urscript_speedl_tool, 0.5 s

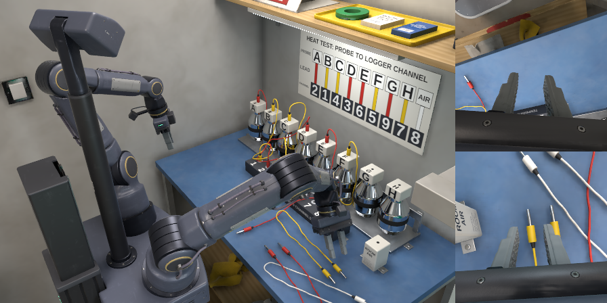R 288 955 910, 18 86 -47, -93 -1 -36, 31. L -243 767 1280, 18 98 2, -13 0 99, 31. Base. Camera 1030, -3 54 84, 100 5 0

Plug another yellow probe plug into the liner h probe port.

speedl(in_tool([-0.019, 0.000, 0.034, 0.06, 0.11, -0.09]), a=5) # right
rq_move(184) # right
speedl(in_tool([0.000, 0.000, 0.000, 0.00, 0.00, 0.00]), a=5) # left
rq_move(182) # left
set_base([0.000, 0.000, 0.000])
